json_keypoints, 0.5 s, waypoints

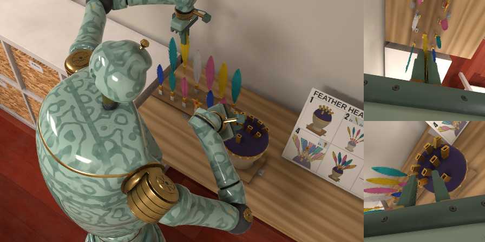R 451 -9 303, 73 21 -65, -12 -90 -42, 28. L 475 405 316, 1 0 -100, -88 -47 -1, 3. Base. Camera -150 -782 1546, 28 55 -79, 89 -46 0
{"right": {"points": [363.1, -34.0, 381.1, 453.3, 12.5, 312.9, 447.8, -30.4, 292.9]}, "left": {"points": [473.8, 405.2, 436.4, 464.9, 399.6, 316.3, 484.8, 410.2, 316.5]}, "base": [0.0, 0.0, 0.000]}

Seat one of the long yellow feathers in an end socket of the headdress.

{"right": {"points": [334.8, 59.4, 364.5, 416.2, 120.4, 296.5, 428.2, 75.2, 287.0]}, "left": {"points": [482.4, 288.0, 521.2, 473.9, 282.9, 401.2, 491.6, 292.3, 401.2]}, "base": [0.1, -0.1, 0.000]}
